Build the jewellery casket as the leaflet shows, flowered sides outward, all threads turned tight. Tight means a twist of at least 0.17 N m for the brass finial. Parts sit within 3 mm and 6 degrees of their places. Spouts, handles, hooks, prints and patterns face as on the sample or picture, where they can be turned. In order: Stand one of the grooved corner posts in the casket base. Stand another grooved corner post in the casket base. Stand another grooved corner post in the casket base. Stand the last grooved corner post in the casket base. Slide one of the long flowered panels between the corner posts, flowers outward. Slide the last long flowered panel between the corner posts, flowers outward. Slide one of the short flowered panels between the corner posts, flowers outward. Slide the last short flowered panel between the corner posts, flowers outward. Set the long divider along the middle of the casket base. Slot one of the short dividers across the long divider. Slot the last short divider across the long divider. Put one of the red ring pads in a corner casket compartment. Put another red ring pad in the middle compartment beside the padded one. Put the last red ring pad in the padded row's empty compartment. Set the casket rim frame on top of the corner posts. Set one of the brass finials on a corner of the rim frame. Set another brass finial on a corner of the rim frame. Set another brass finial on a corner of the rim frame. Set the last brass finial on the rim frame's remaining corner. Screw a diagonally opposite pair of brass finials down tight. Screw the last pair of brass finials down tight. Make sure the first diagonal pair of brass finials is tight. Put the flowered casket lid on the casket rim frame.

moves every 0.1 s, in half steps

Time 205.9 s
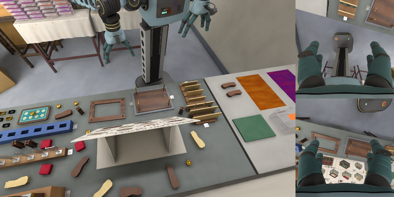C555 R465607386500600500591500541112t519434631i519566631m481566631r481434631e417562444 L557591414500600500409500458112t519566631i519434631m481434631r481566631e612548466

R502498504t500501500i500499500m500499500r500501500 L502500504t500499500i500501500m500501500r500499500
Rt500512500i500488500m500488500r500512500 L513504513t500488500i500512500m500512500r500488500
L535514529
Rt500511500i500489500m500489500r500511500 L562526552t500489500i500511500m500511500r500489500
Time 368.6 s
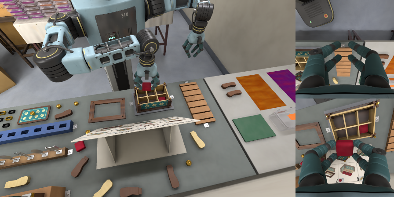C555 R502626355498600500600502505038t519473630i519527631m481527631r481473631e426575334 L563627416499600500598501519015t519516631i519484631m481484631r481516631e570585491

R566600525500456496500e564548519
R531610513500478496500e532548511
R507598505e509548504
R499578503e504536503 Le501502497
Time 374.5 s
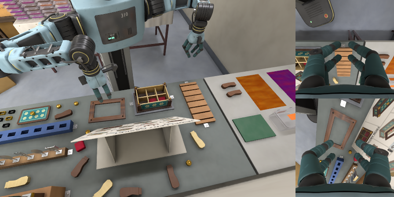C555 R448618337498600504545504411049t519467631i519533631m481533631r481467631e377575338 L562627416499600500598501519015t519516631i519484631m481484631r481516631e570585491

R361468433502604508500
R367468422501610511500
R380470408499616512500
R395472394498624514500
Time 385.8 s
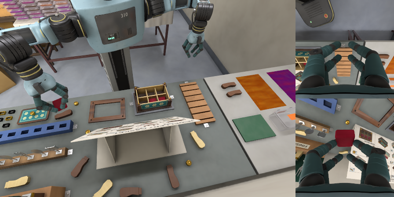C555 R416609319513597481584500555035t519475631i519526631m481512627r481488627e346578367 L562627416499600500598501519015t519516631i519484631m481484631r481516631e570585491

R476530613541500529500
R485568572530500519500
R491590536e492508511
R496586515e492510511
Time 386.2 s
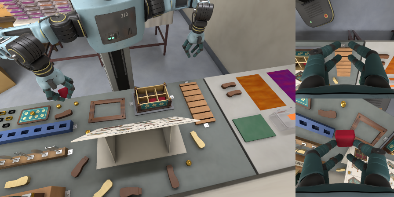C555 R413619334500600499583500555035t519475631i519526631m481512627r481488627e346578367 L562627416499600500598501519015t519516631i519484631m481484631r481516631e570585490

R496560506
hold
R499512503
hold
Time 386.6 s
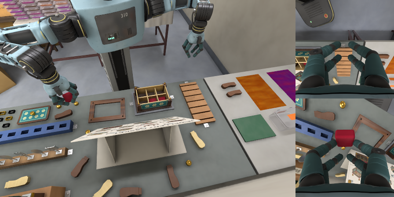C555 R413626334500600500583500555035t519475631i519526631m481512627r481488627e345579369 L562627416499600500598501519015t519516631i519484631m481484631r481516631e570585491

hold
hold
B499501500
B495507500
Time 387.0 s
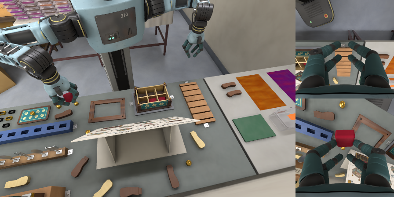C555 R413627334500600500583500555035t519475631i519526631m481512627r481488627e345579369 L562627416499600500598501519015t519516631i519484631m481484631r481516631e570585491

B486519500
B477532500
B471541500
B469543500
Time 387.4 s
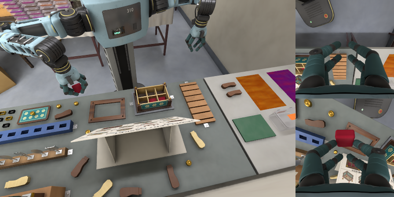C555 R421626351500600500583500555035t519475631i519526631m481512627r481488627e352579382 L570627432499600500598501519015t519516631i519484631m481484631r481516631e576586505

B471540500
B477532500
B487519500
hold
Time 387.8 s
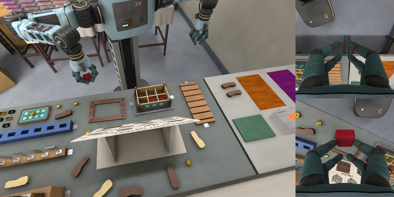C555 R427626364500600500583501555035t519475631i519526631m481512627r481488627e359579398 L577627446499600499598501519015t519516631i519484631m481484631r481516631e584585519

R494504492
hold
hold
hold
